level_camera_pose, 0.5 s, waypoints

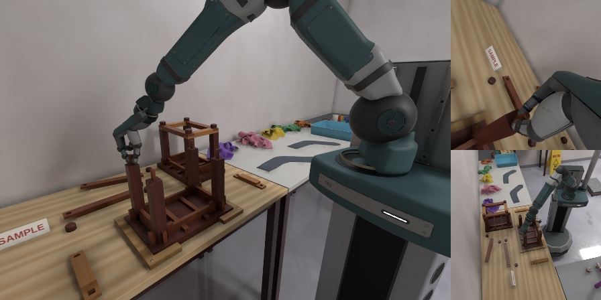R -282 239 604, 0 100 0, -96 0 27, 0, tips 15 35 124, 16 56 126, 6 43 72. Base. Camera 1267, 0 33 94, 100 0 0
R429560401500600500404500527000t500500500i500500500m500500500 B500500500

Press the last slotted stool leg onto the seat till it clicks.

R430564401500600500404500527000t501515495i503484494m500500495
